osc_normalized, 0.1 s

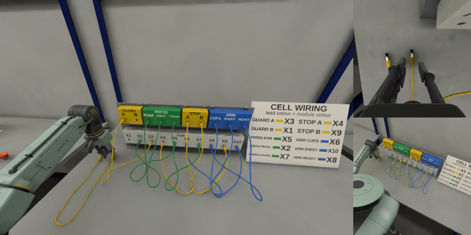R 641 395 51, 19 0 -98, 3 -100 0, 30. Base. Camera 246 11 481, 88 11 -46, 12 -99 0

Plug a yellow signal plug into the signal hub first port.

[0.011, -0.002, -0.054, 0.000, 0.000, 0.000, 0.50, 0.000, 0.000, 0.000]
